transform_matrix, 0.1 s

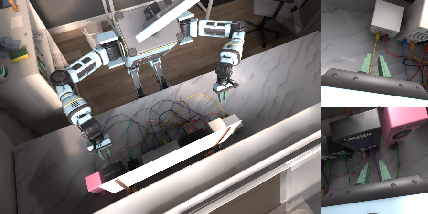R 625 -484 89, 44 -1 -90, 0 -100 1, 27. L 591 267 101, 42 0 -91, 0 -100 0, 22. Base. Camera 987 -332 1069, -45 21 -87, 42 91 0
right matrix: 0.899 -0.001 0.437 0.625 0.002 -1.000 -0.007 -0.484 0.437 0.007 -0.899 0.089; gripper: 0.027
left matrix: 0.907 -0.003 0.422 0.591 -0.003 -1.000 -0.001 0.267 0.422 0.000 -0.907 0.101; gripper: 0.022
base: 0.000 0.000 0.000

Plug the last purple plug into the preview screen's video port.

right matrix: 0.874 -0.005 0.486 0.574 -0.001 -1.000 -0.008 -0.483 0.486 0.006 -0.874 0.117
left matrix: 0.907 -0.002 0.421 0.591 -0.002 -1.000 0.000 0.267 0.421 -0.001 -0.907 0.101
